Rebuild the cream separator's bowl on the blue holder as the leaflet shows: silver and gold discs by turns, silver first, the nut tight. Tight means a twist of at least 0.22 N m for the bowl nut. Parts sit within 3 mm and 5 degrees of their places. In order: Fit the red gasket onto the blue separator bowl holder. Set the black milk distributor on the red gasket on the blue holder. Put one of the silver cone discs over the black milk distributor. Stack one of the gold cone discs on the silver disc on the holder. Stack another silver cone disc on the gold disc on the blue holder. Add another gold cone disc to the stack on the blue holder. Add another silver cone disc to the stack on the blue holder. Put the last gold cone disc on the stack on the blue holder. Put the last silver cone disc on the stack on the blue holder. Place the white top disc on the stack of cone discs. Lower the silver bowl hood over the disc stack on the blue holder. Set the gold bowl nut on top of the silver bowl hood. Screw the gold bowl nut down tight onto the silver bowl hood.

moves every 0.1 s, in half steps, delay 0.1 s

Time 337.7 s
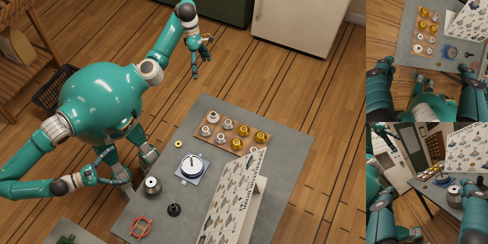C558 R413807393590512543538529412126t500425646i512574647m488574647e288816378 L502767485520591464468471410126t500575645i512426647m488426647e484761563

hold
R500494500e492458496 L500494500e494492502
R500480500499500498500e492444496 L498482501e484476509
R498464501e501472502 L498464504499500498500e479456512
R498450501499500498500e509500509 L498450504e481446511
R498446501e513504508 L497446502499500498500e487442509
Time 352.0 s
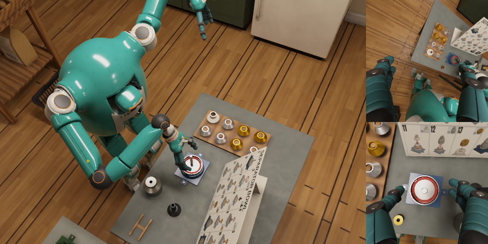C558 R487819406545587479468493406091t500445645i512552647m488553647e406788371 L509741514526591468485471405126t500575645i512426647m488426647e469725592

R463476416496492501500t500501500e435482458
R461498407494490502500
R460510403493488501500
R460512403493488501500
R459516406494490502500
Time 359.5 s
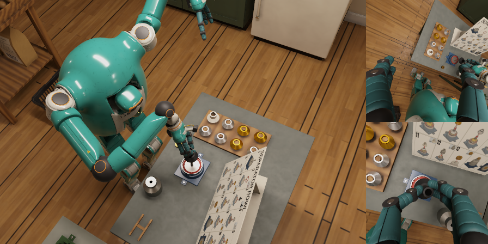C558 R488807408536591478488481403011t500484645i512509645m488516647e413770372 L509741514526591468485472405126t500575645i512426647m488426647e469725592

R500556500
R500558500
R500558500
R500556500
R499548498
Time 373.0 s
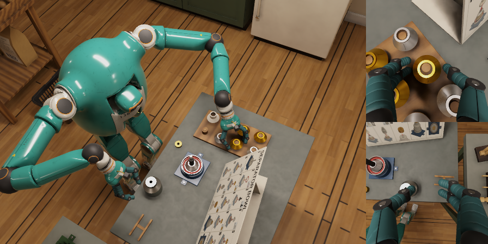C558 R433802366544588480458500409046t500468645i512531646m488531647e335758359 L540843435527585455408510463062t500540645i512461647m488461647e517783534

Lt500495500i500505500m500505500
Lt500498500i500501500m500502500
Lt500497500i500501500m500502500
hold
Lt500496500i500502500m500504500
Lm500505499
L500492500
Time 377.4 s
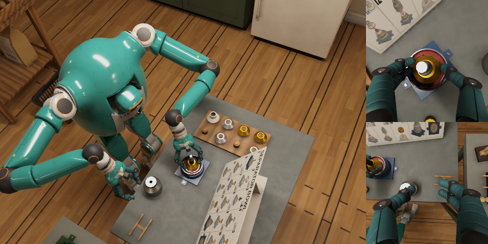C558 R433802366544588480458500409046t500468645i512531646m488531647e335758359 L489837408527585454408510463052t500536646i512469646m488464647e511788498

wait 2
Lt500498500m500502500
L500498500t500499500m500501500
L500496500t500502500i500498500m500498500
L500492500t500503500i500497500m500497500
L500476500t500504500i500495500m500496500
L500454500t500506500i500491500m500494500
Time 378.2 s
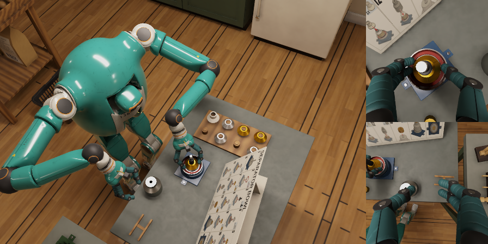C558 R433802366544588480458500409046t500468645i512531646m488531647e335758359 L488836408527585454408509463056t500538646i512467646m488462647e511788498

L501426502i500492501m500497500
L508410509m500498500
L530424529
L552454553503500500500
L565488568504500502500
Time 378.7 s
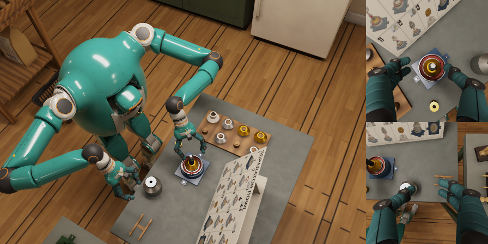C558 R433802365544588480458500409046t500468645i512531646m488531647e335758359 L493817412527585454408509463067t500543646i512459647m488458647e515777500

L571510574
L572522575503500500500
L572524573504500502500
L571530571504500502500
L568540568
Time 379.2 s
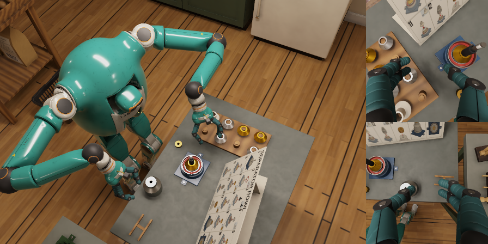C558 R433802366544588480458500409046t500468645i512531646m488531647e335758359 L511820432526587457408509463068t500543646i512459647m488458647e520775525

L554552557503500500500
L539560540503500500500
L521552522503500500500
L508536506
L501520502
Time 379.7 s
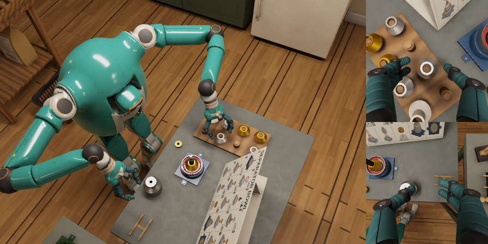C558 R433802366544588480458500409046t500468645i512531646m488531647e335758359 L522834443525588459407510464068t500543646i512459647m488458647e518777540

L500510500
L500504500500500500500
hold
hold
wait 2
L502510499
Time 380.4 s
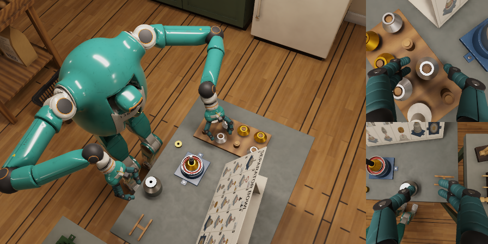C558 R433802366544588480458500409046t500468645i512531646m488531647e335758359 L522836443525588459407510464068t500543646i512459647m488458647e518778541

L502522499501500502500
L500530500
L500528500
L500524500e499506498
L500516500
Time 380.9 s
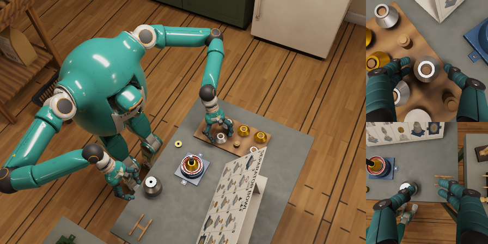C558 R433802366544588480458500409046t500468645i512531646m488531647e335758359 L522842443524588460407509464068t500543646i512459647m488458647e517781540

L500508500
hold
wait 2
Lt500495500i500505500m500505500
hold
Li500505500m500505500
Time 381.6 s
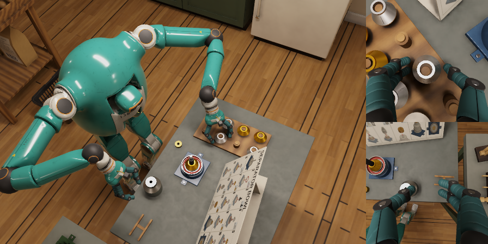C558 R433802366544588480458500409046t500468645i512531646m488531647e335758359 L522844443525588460407509464064t500541646i512460647m488460647e517781540

Lt500495500i500505500m500505500
Lt500495500i500505500m500505500
Lt500496499i500503499m500503499
hold
Lt500496499i500502499m500505499
L500492500i500501500
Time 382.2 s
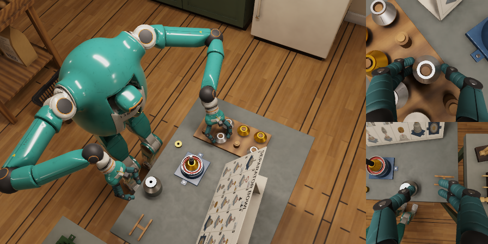C558 R433802366544588480458500409046t500468645i512531646m488531647e335758359 L522844443525588460407509464054t500536645i512467646m488463646e517781540

L500478500
L500458500
L500436500
L492422491
L476416475
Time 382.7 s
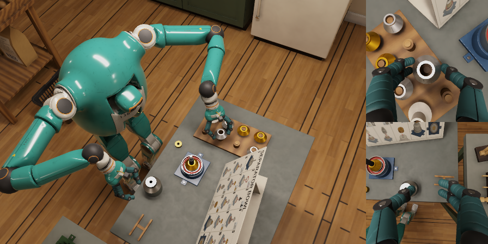C558 R433802366544588480458500409046t500468645i512531646m488531647e335758359 L522833443525588460407509464053t500536645i512468646m488463646e518777540

L457426455
L441448440
L433464431
L431470428
L429472426
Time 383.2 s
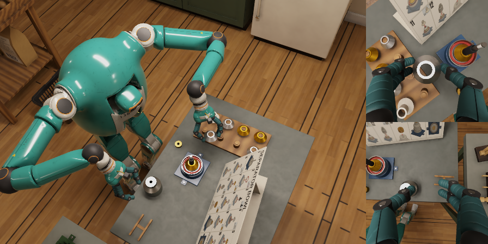C558 R433803366544588480458500409046t500468645i512531646m488531647e335759359 L509817429525588460407509464053t500536645i512468646m488463646e520773525

L429478426
L431490428
L433504431500502500500
L450526448
L474550472
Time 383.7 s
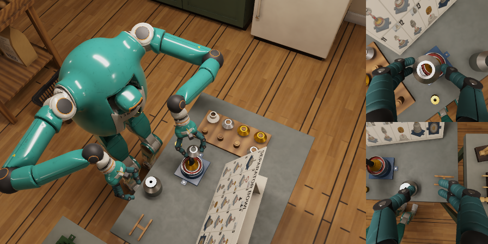C558 R433802365544588479458500409046t500468645i512531646m488531647e336758359 L491815409525588460407510464053t500536645i512468646m488463646e515773498

L491558492
L500544500
L501526502
L500516500
L500508500
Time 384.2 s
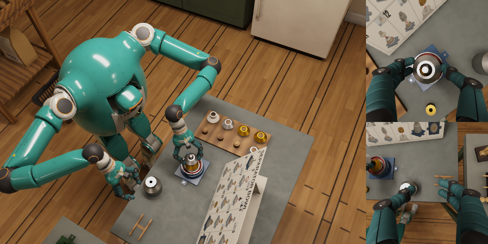C558 R433802366544588480458500409046t500468645i512531646m488531647e335758359 L489826407525588459407509464053t500536645i512468646m488463646e512779495

hold
hold
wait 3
L500508500
L502516499502498499500
L502520499
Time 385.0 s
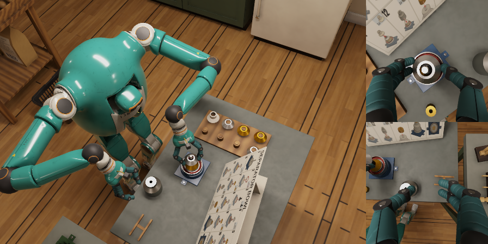C558 R433802366544588480458500409046t500468645i512531646m488531647e335758359 L489827407525588459407509464053t500536645i512468646m488463646e512780495

L499518498500500500500
L497524500
L500530500
L500530500
L500524500
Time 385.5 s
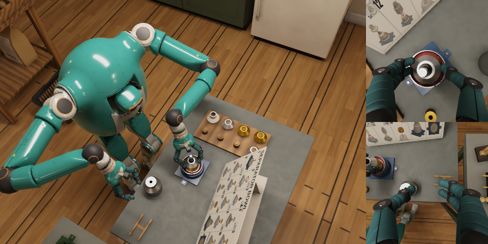C558 R433802366544588480458500409046t500468645i512531646m488531647e335758359 L489833407525588460407510464053t500536645i512468646m488463646e511783495

hold
L500504500
hold
hold
L501498502t500498500m500504500
Lt500499500m500501500
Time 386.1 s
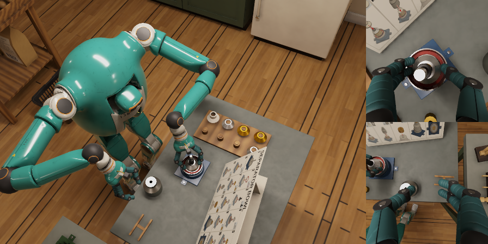C558 R433802366544588480458500409046t500468645i512531646m488531647e335758359 L489837407525588460407510464053t500536645i512468646m488463646e511785495

L500496500t500501500i500499500m500499500
L500492500t500502500i500497500m500498500
L500474500t500504500i500496500m500497500
L500452500t500505500i500495500m500495500
L504424502t500505500i500492500m500496500
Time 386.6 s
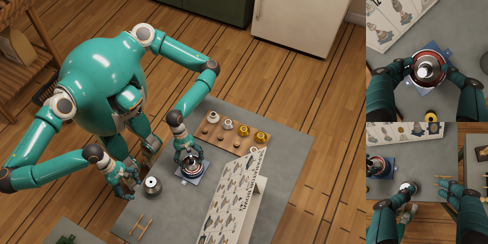C558 R433802366544588480458500409046t500468645i512531646m488531647e335758359 L489833407525588460407510464059t500539645i512465646m488461647e511784495

L512408508m500498500
L536424527
L563456546
L580486558500500500500
L587506562499500498500
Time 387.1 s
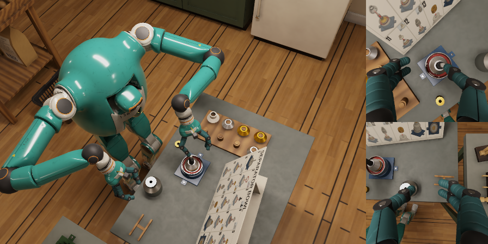C558 R433803366544588480458500409046t500468645i512531646m488531647e335758359 L498815414525588460407510464067t500543645i512459646m488458647e516773501

L588516564
L587516562497500500500i500500501
L587516562
L588516564
L587516562499500498500
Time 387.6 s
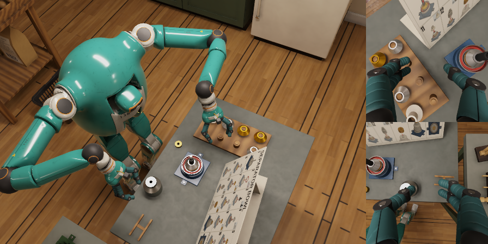C558 R433802366544588480458500409046t500468645i512531646m488531647e335758359 L522819432525587458407510464068t500543645i512458647m488458647e520772527

L587518562
L587524562499500498500
L585530559
L568546550
L552558537497498500500
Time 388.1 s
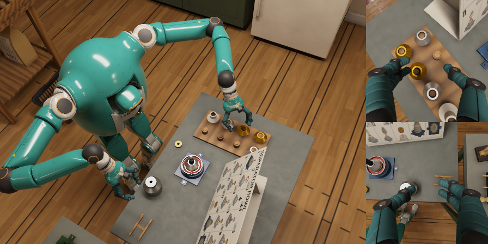C558 R433802366544588480458500409046t500468645i512531646m488531647e335758359 L545825448526587458407510464068t500543645i512458647m488458647e518770545

L528554521
L512536508
L501520502
L500512500
L499506498
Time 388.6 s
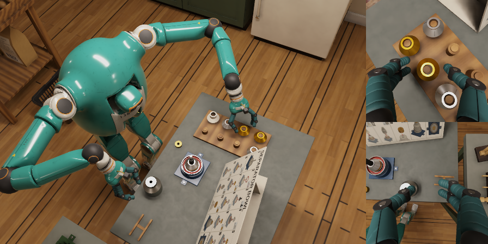C558 R433802366544588480458500409046t500468645i512531646m488531647e335758359 L550836452526586457407510463068t500543645i512458647m488458647e516774549

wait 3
L500500500
hold
hold
L498516501
L497532503
L498534501
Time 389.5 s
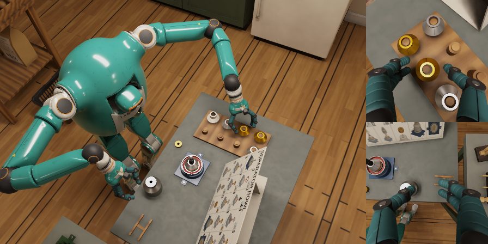C558 R433802366544588480458500409046t500468645i512531646m488531647e335758359 L550837452526586457407510463068t500543645i512458647m488458647e516775549

L500526500
L500516500502500499500
hold
hold
hold
Lt500496500i500504500m500504500
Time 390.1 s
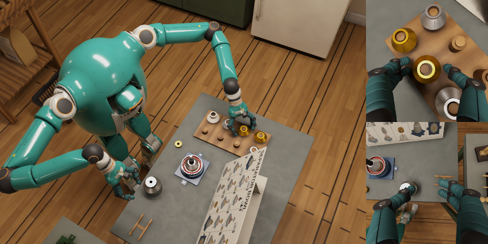C558 R433802366544588480458500409046t500468645i512531646m488531647e335758359 L550843453527587457407510463067t500543645i512458647m488458647e516778548

Lt500495500i500505500m500505500
Lt500495500m500505500
Lt500495500i500505500m500505500
Lt500495500i500505500m500505500
Lt500498500i500502500m500502500
Lt500497499i500502499m500502499
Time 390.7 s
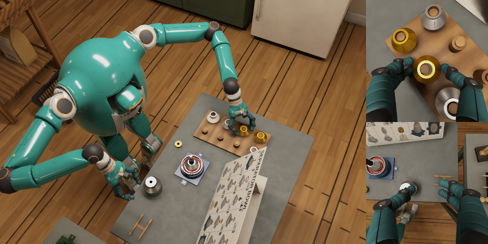C558 R433802366544588480458500409046t500468645i512531646m488531647e335758359 L550843453527587457407510463055t500537646i512466647m488464647e516778548

Lt500496499i500502499m500504499
L500498500
L500486500t500497500
L500468500e504476505
L500444500
L496426498
L476420484
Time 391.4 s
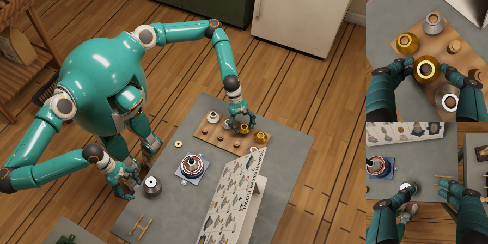C558 R433803366544588480458500409046t500468645i512531646m488531647e335759359 L550837453527586457408510463053t500536645i512467646m488464646e517774549

L454426468500502500500
L433448452
L421468441
L416480438
L416482438
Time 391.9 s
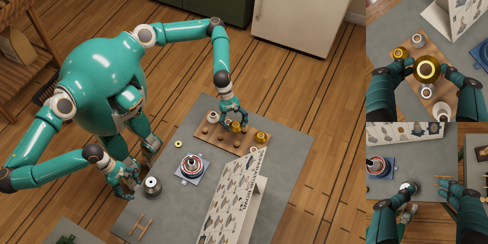C558 R433802366544588480458500409046t500468645i512531646m488531647e335758359 L536820443527586457407511464053t500536645i512467646m488464646e519769542

L414482439
L414482439
L416484438
L414484436
L413486438
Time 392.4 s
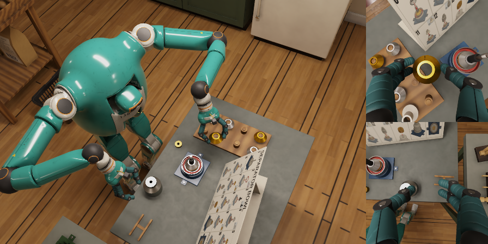C558 R433802366544588479458500409046t500468645i512531646m488531647e335758359 L514816426527586457407511464053t500536645i512467646m488464646e520772521

L414490439
L418500441
L426512447
L452538465
L479558484
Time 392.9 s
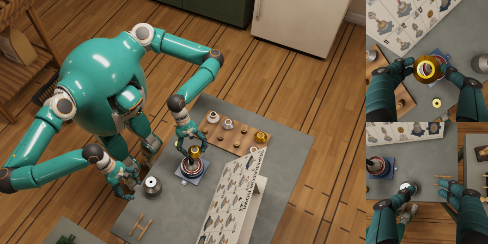C558 R433802366544588479458500409046t500468645i512531646m488531647e335758359 L491815409527586457407511464053t500536645i512467646m488464646e514774497

L496554498
L500536500
L500520500
L500512500
hold
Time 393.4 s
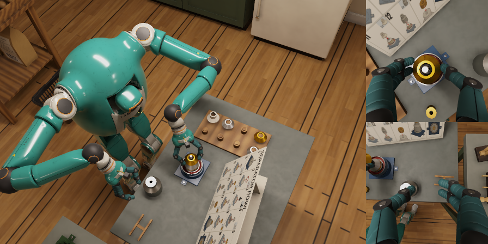C558 R433802366544588480458500409046t500468645i512531646m488531647e335758359 L489826407527586457407511464053t500536645i512467646m488464646e512780495

hold
hold
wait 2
L500506500501500502500
L500512500
L500516500
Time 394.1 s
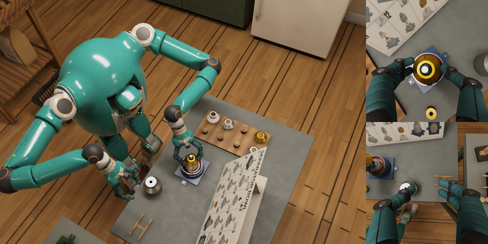C558 R433802366544588480458500409046t500468645i512531646m488531647e335758359 L489827407527586457407510464053t500536645i512467646m488464646e512781495

L500516500
L500522500
L500526500
L499526498
L499520498
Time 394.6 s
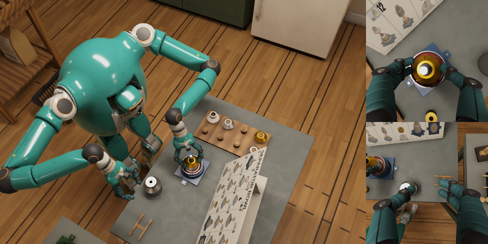C558 R433802366544588480458500409046t500468645i512531646m488531647e335758359 L489833407526587457407510464053t500536645i512467646m488464646e512784496

L500510500
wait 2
Lt500499500m500502500
L500498500t500501500m500501500
Lt500502500i500498500m500498500
L500494500t500503500i500497500m500497500
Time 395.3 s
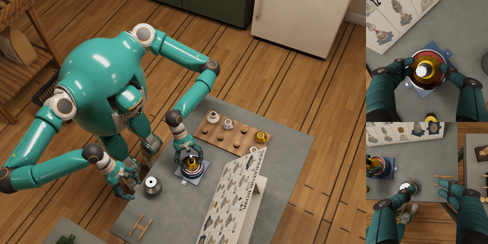C558 R433802366544588480458500409046t500468645i512531646m488531647e335758359 L489835407526587457407510464053t500536645i512467646m488464646e511785496

L500476500t500504500i500495500m500495500
L500454500t500505500i500492500m500495500
L503430503m500497500
L508416512t500503500
L528426534
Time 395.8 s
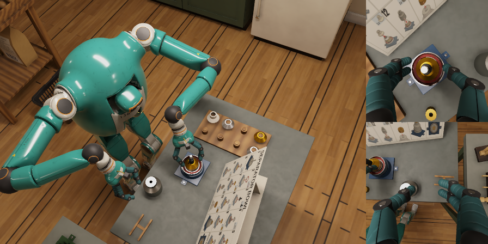C558 R433802366544588480458500409046t500468645i512531646m488531647e335758359 L489826408526587457407510464065t500542645i512460646m488459646e512780495

L546456558
L559488573501500502500
L563508578
L564514579
L562516579
